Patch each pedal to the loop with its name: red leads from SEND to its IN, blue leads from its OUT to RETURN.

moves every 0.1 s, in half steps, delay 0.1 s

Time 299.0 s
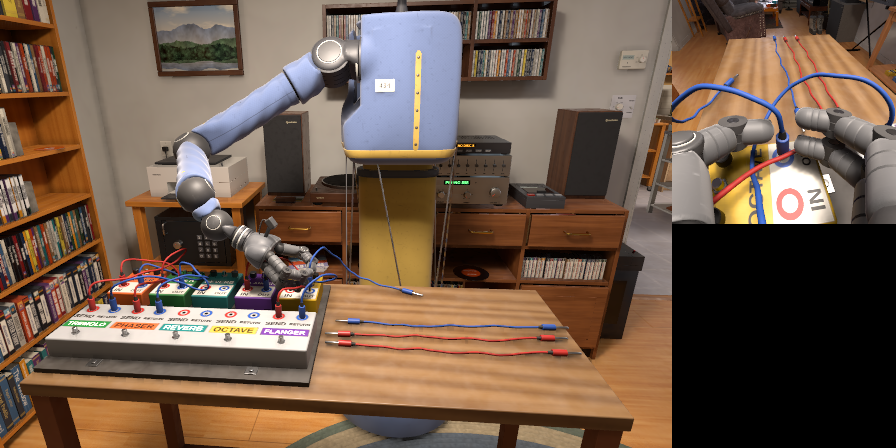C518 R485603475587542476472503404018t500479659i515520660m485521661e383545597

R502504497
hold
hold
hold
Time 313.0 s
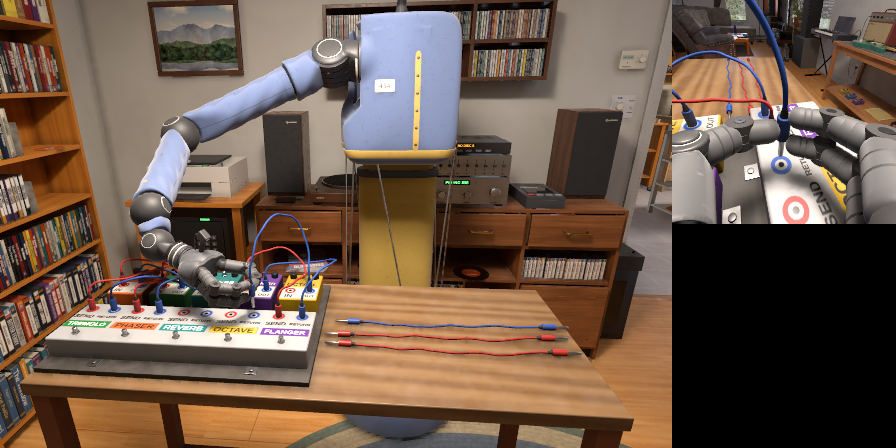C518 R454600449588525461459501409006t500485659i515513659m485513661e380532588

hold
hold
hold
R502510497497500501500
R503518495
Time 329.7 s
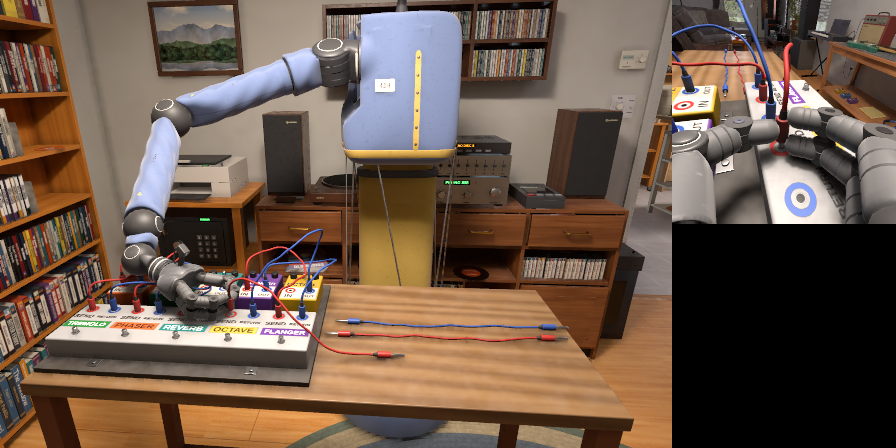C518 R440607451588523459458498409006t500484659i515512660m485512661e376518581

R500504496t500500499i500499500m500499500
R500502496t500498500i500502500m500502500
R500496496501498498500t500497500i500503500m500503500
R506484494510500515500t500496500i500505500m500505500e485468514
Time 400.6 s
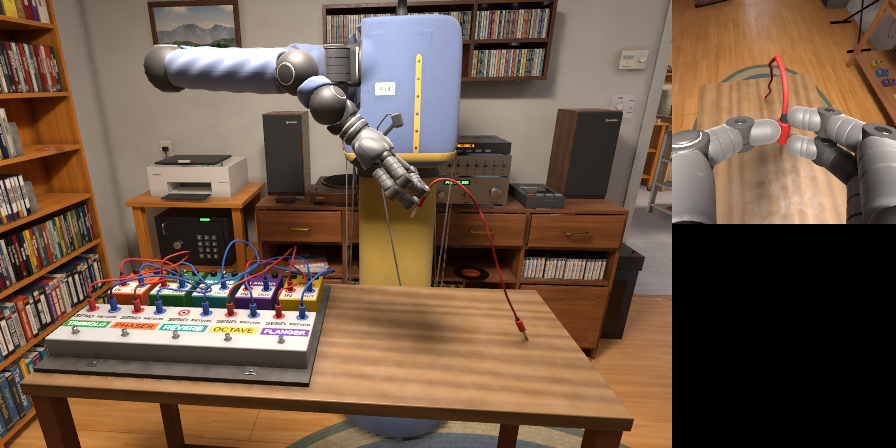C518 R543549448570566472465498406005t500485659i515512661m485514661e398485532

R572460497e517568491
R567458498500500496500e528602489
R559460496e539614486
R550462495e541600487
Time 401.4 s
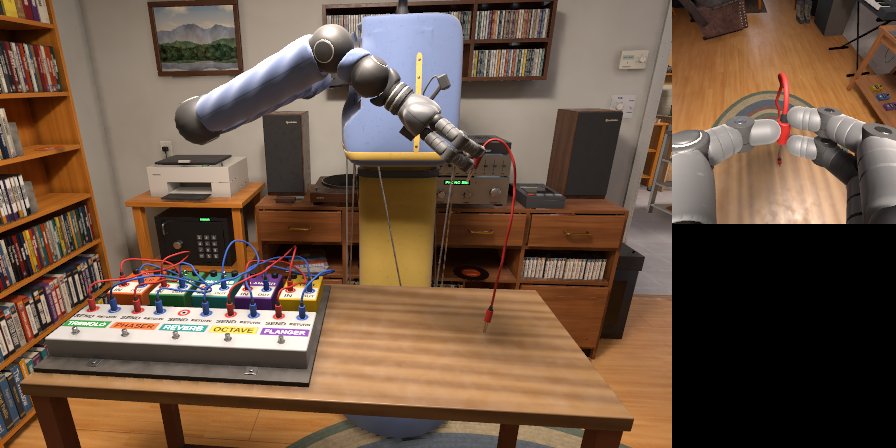C518 R568529447577557471464501407005t500485659i515512661m485514661e418517520

R474472482
R458480477
R448486473t500514492i500489494m500486493
R437492473t500511493i500491495m500488494
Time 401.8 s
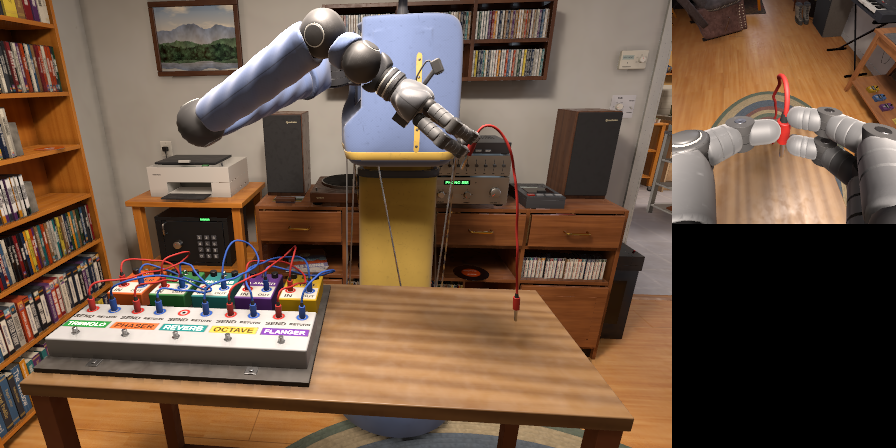C518 R562523444577557471464500407005t500485659i515512661m485514661e417517521

R426498476
R413502478
R403504479e427484566
R393504480
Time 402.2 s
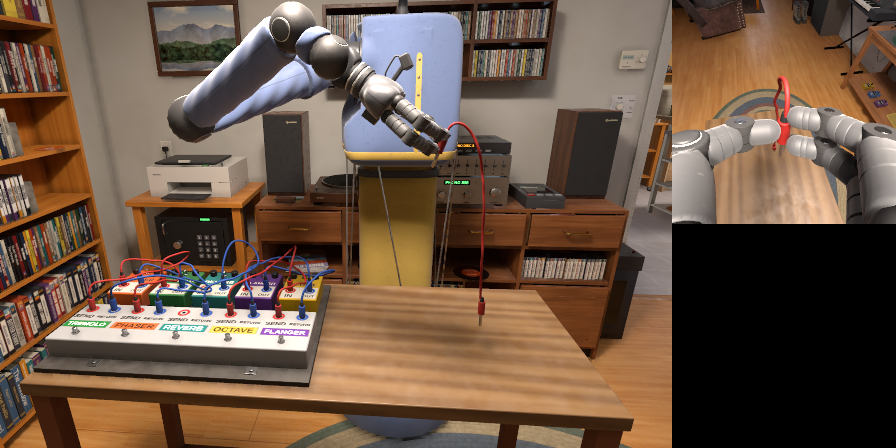C518 R546521440577557471464500407005t500485659i515512661m485514661e409515527

R382506478
R385522482
R390544485
R396564491t500512493e438508587
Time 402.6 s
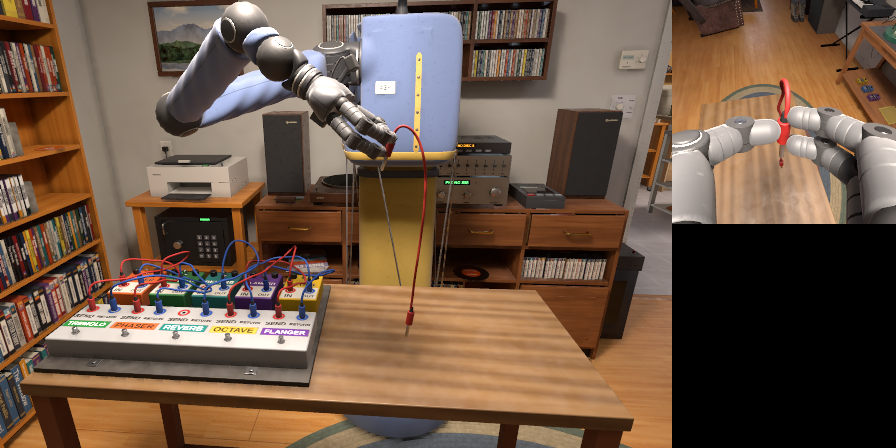C518 R521523437577557470464500407005t500485659i515512661m485514661e397513539

R396574498e439508589
R395568504e441502590
R386554506
R380546509
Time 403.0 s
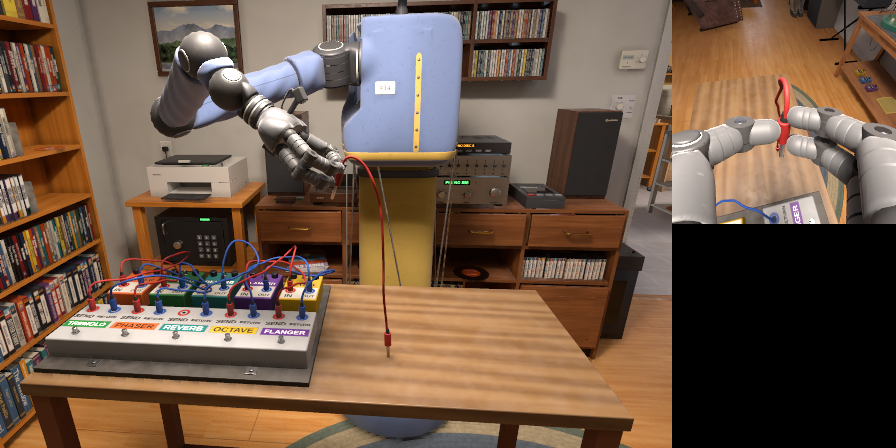C518 R501535437577557471464500407005t500485659i515512661m485514661e388514553

R381546508
R385552501501500498500
R385562493499502497500
R392570489497502493500e472500562
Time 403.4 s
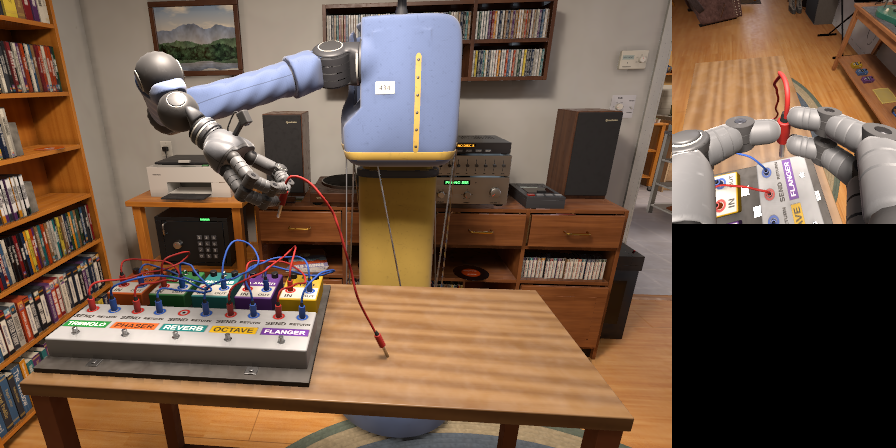C518 R472546439577557471464500407005t500485659i515512661m485514661e381514566

R393576484496502488500e477504554
R395578488495504485500
R394580494493504481500
R397576512492504479500
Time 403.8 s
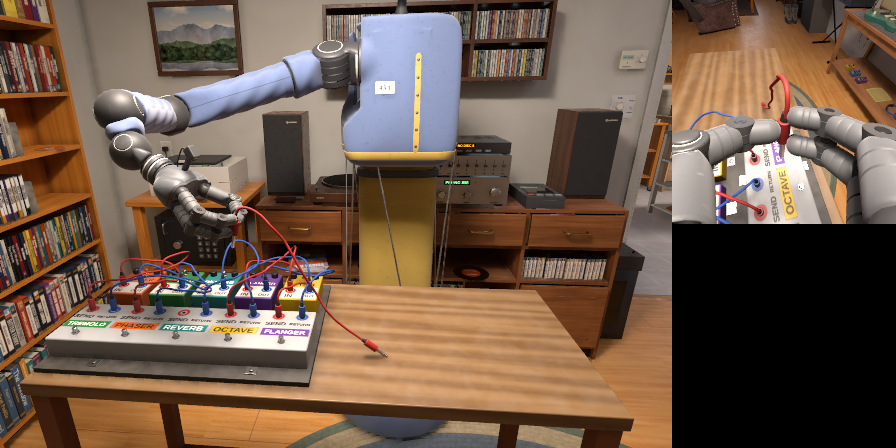C518 R448561438581549468463501407005t500485659i515512661m485514661e378516573

R399572532492504479500
R401572543491506480500
R409572546493504481500
R430578542495502485500
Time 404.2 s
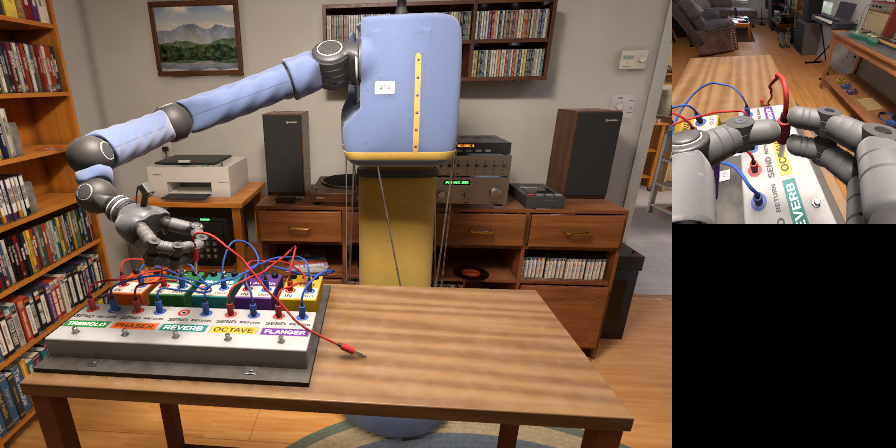C518 R426575444586534463460500408005t500485659i515512661m485514661e376522583

R457580532496502491500t500513492i500490494m500487493e497514528
R478578524
R490570517t500512493i500491494m500488494
R498554508
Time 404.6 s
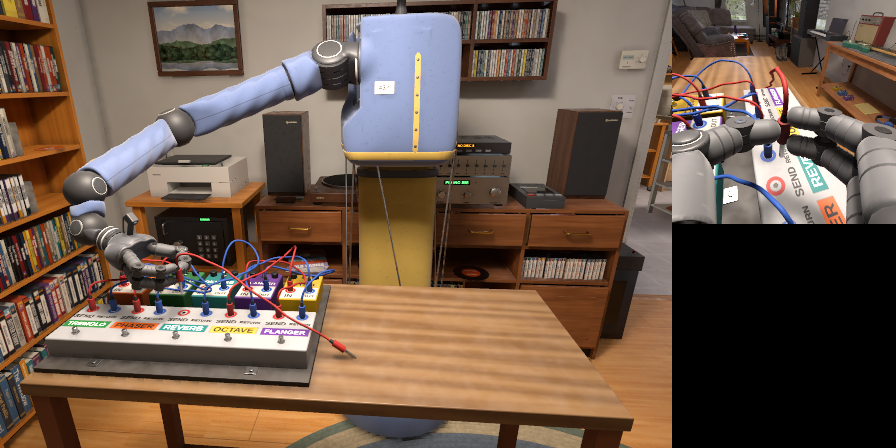C518 R415591452588526461459500409005t500485659i515512661m485514661e377526586

R501542503501500498500
R501524498
hold
Rt500513492i500489494m500486493
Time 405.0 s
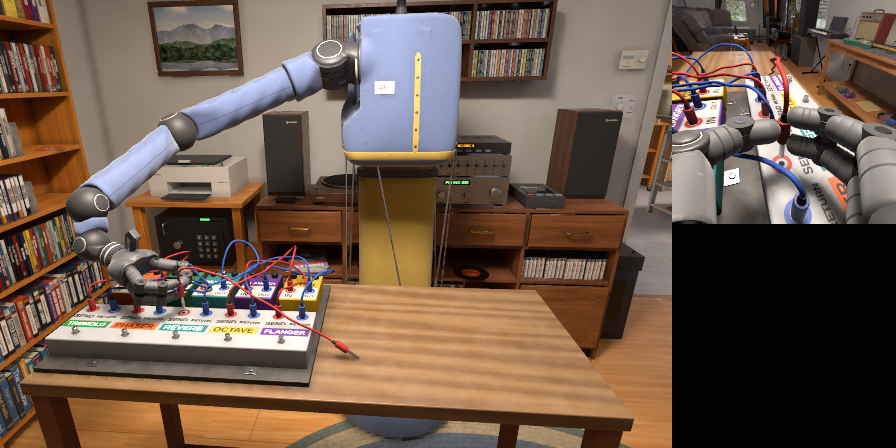C518 R414600454588525461459501409005t500485659i515512661m485514661e378529585

Rt500515491i500488493m500485492
R503504499500500500500t500516490i500487492
R501506498501500503500m500484491
R501512498501500503500
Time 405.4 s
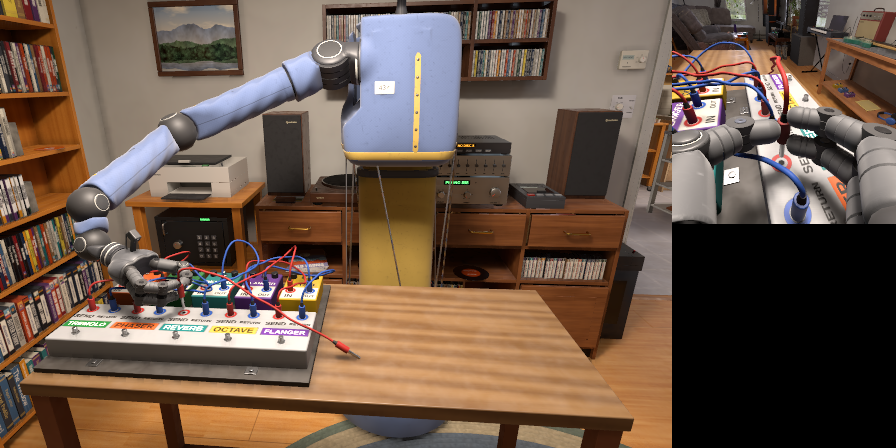C518 R414600454588526461459500409005t500485659i515512661m485514662e378529585

R502512497501500503500
R504512498
R501512498
R501516498
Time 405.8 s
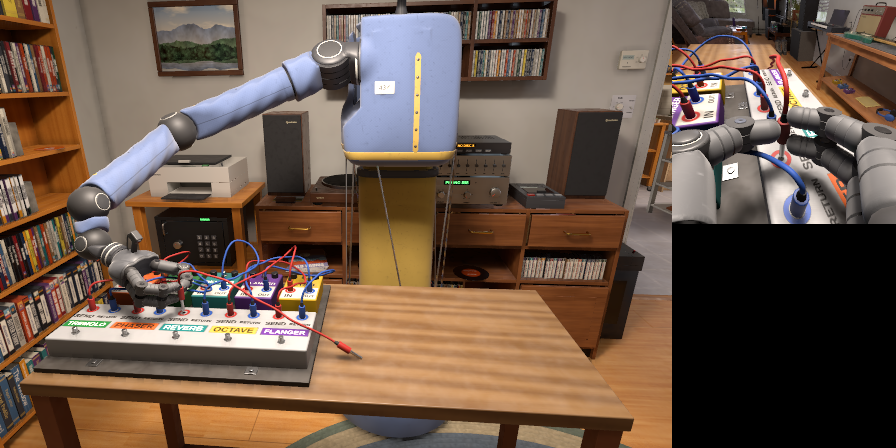C518 R414601454587529461459500409005t500485659i515512661m485514662e378528585

R504518498
R504522498
R503524499
R501524498
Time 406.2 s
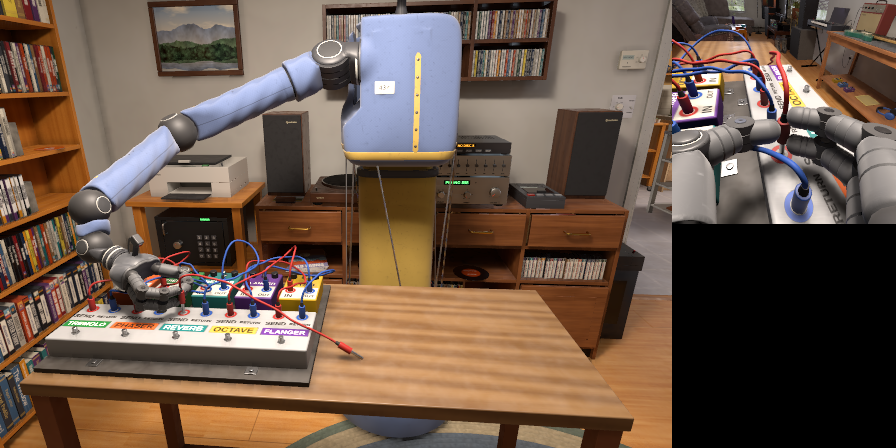C518 R414604454587529460459499409005t500485659i515512661m485514662e379529584

R501520498
hold
hold
hold
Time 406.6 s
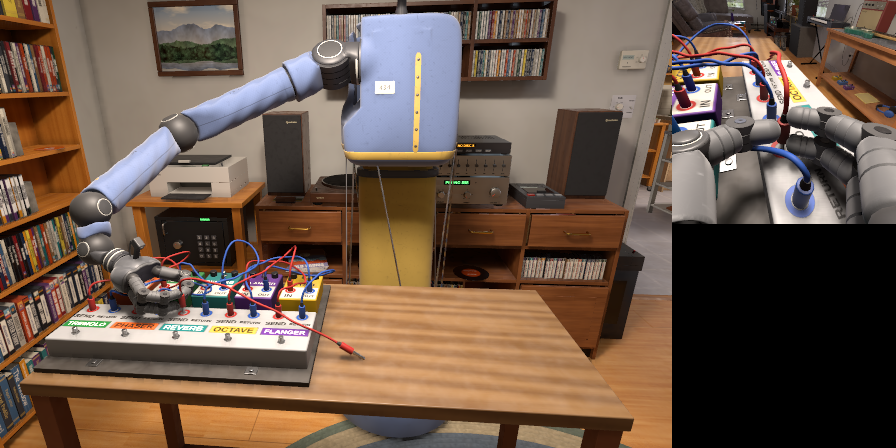C518 R414606454586531460458499409005t500485659i515512661m485513662e379530584

hold
R503508499t500513491i500490493m500487492
R503506499t500504496i500498497m500496496
R504502498500498496500t500496499i500506499m500504498
R507488497506500509500t500494500i500508500m500506499
R510476495512500519500t500493500i500508500m500507499
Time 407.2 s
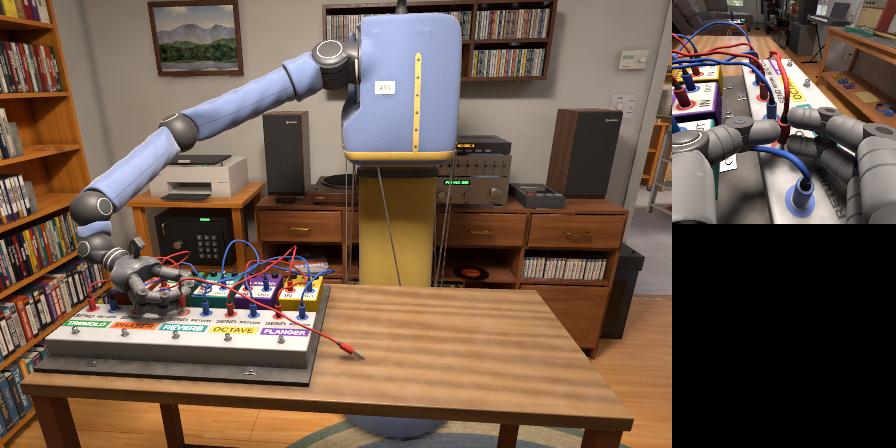C518 R414606454586532460458499409006t500485658i515513660m485514660e379529585

R514478492508500514500t500496500i500504500m500506500
R514490492t500499500i500501500m500502500
R508500495
Rm500499500
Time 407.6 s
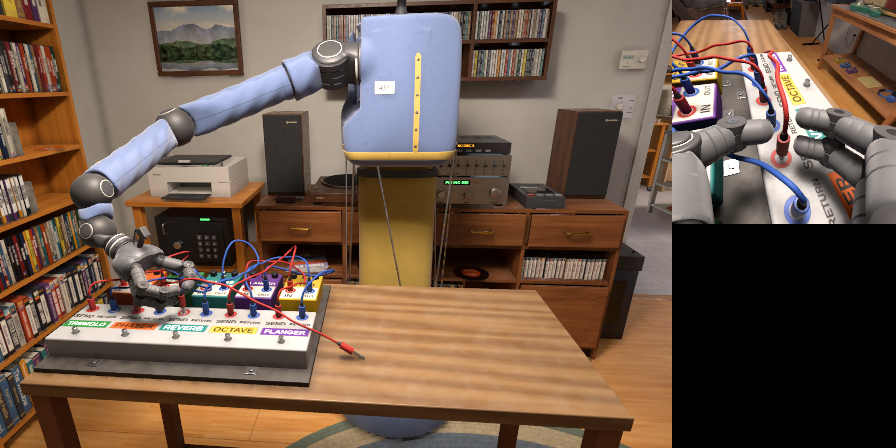C518 R416602453582542462458500409019t500478658i515520660m485521660e376525586

hold
hold
Rt500504500i500496500m500496500
Rt500505500i500495500m500495500
Ri500495500m500495500
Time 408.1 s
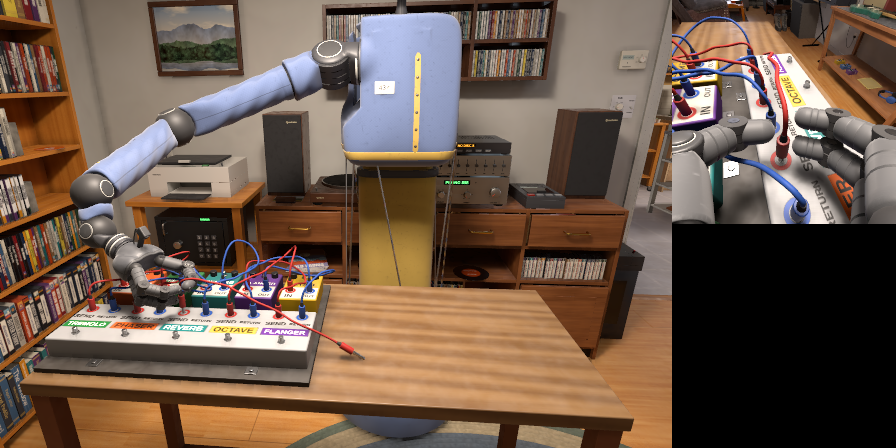C518 R416602453582542462458500409015t500481659i515518660m485518660e377525586

Rt500504500i500495500m500495500
Rt500503500i500495500m500495500
Rt500503500i500495500m500499500
Rt500498500i500495500m500501500
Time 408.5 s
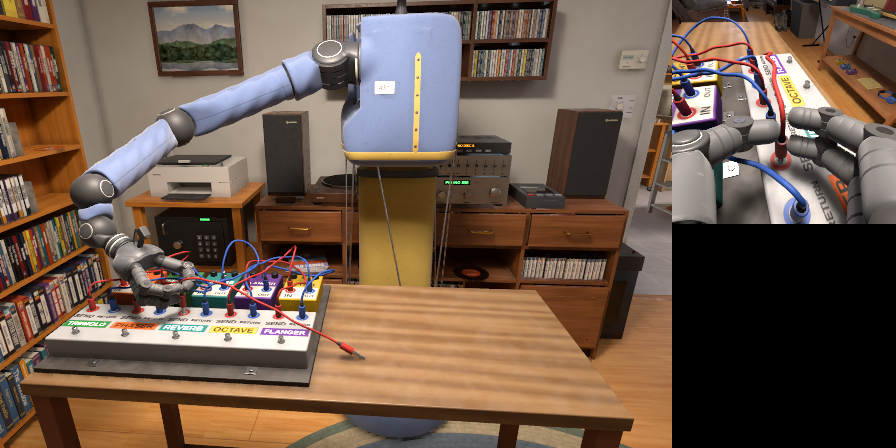C518 R416602453582542462458500409006t500485659i515512660m485514661e377525586

Ri500495500
Ri500495500
Ri500495500
Rt500505498i500497498m500496498
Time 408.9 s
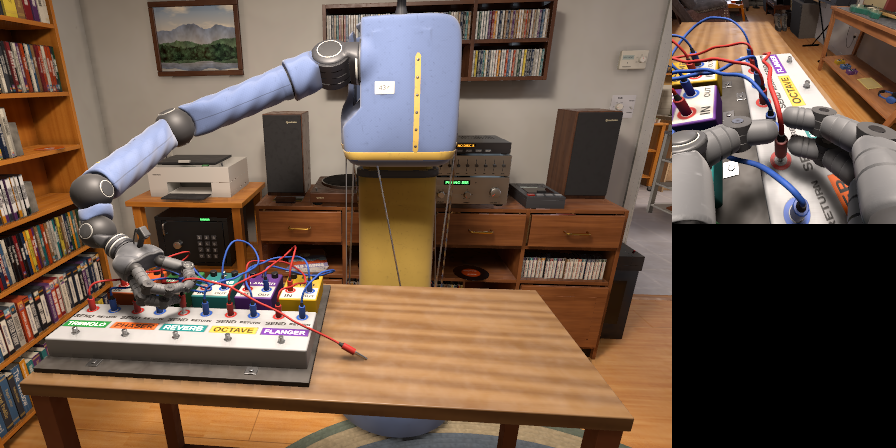C518 R416602453582542462458500409005t500483659i515507661m485515660e377525586

Rt500513493i500492494m500490495
Rt500502500i500497500m500495500
Rt500505497i500495498m500496498
R503506499t500512492i500489494m500489494
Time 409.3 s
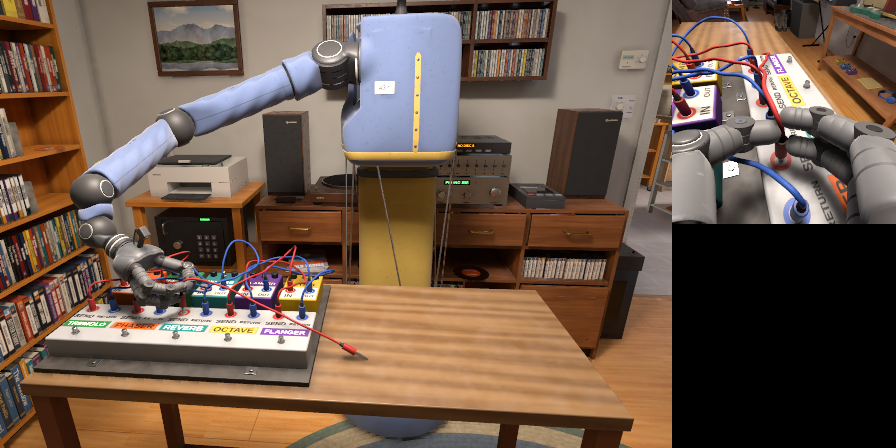C518 R416602453582542462458500409000t500486658i515505659m485513660e377525586

R503508499t500521486i500483489m500483490
R504512500i500485490m500484491
R505518503t500519488
R507524504i500486491m500483490
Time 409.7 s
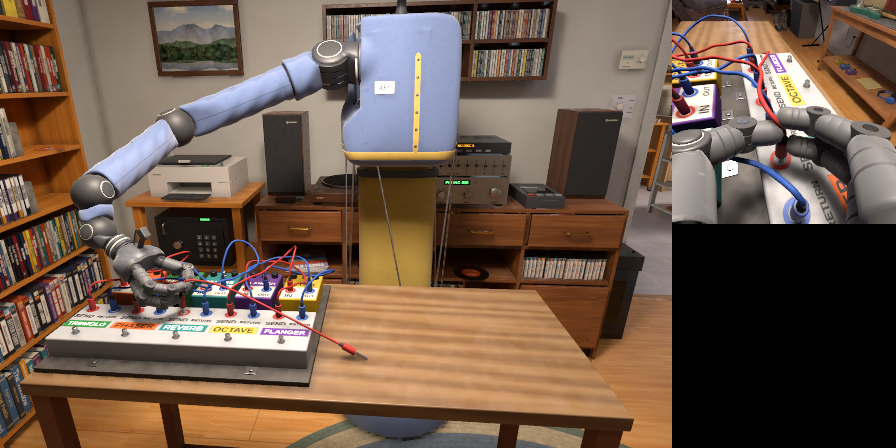C518 R416602453582542462458499409000t500488657i515502659m485514660e377525586

R505530503m500481490
R506536501
R506538501
R509532501
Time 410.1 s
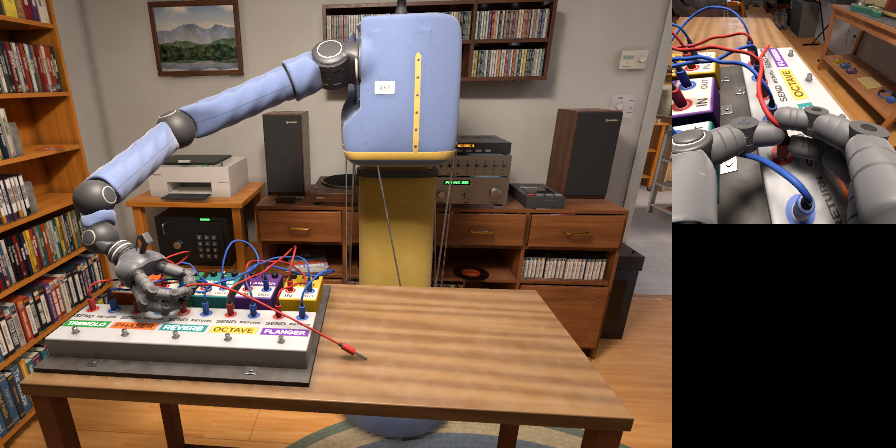C518 R416606453582542461458498409000t500490656i515500658m485515660e377527586

R508528502
hold
hold
R506522501t500514492i500491494m500483492
R506516501t500504497i500503499m500493496
